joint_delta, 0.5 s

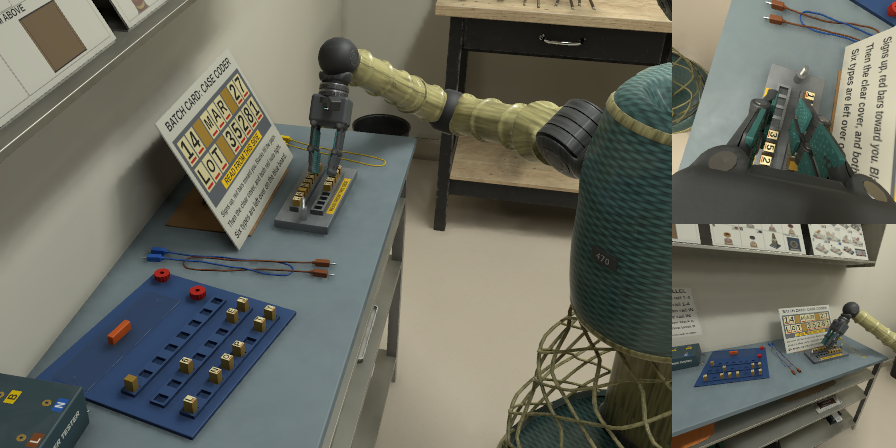R joints 146 112 62 126 102 92 -21, 477 -533 104, 38 37 -85, 69 -72 0, 26. Torso joints 449. Base. Camera 1295 830 939, -45 -72 -52, -85 53 1

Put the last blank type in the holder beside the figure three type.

R493350406467498352572501 B500500500
